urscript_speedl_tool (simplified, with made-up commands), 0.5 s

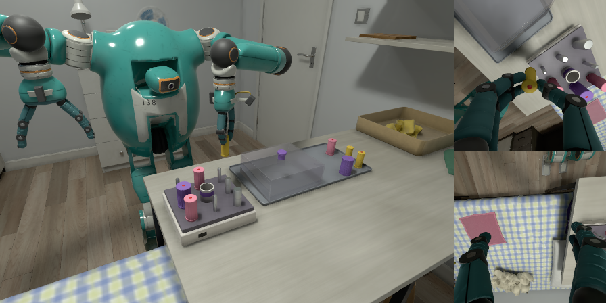R -420 275 601, 0 100 0, 91 0 42, 126, tips 0 -75 146, 12 74 147, -12 74 147. L -6 327 713, 0 100 0, -22 0 -97, 15, tips 0 17 145, 12 -15 146, -12 -15 147. Base. Camera 1310, 0 46 89, 100 0 0

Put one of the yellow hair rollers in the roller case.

right: speedl(in_tool([0.000, 0.000, 0.000, 0.00, 0.00, 0.00]), a=5)
right: rq_move(0)
right: set_thumb([0.000, 0.000, 0.000])
right: set_index([0.000, 0.000, 0.000])
right: set_middle([0.000, 0.000, 0.000])
left: speedl(in_tool([-0.160, 0.179, 0.004, 0.00, -0.01, 0.00]), a=5)
left: rq_move(254)
left: set_thumb([0.000, 0.000, 0.000])
left: set_index([0.000, 0.000, 0.000])
left: set_middle([0.000, 0.000, 0.000])
set_base([0.000, 0.000, 0.000])
